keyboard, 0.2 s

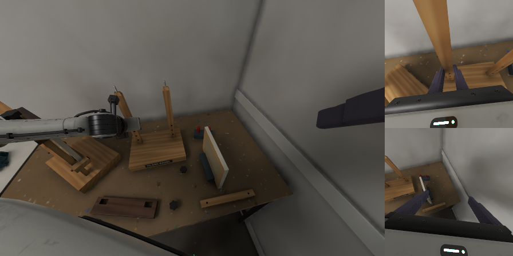R 240 106 104, 18 77 62, 96 0 -28, 128. L -280 421 427, -16 71 69, 97 0 24, 27. Base. Head 16 45. Camera 1348, 0 71 71, 100 0 0

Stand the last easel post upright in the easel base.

L> z23
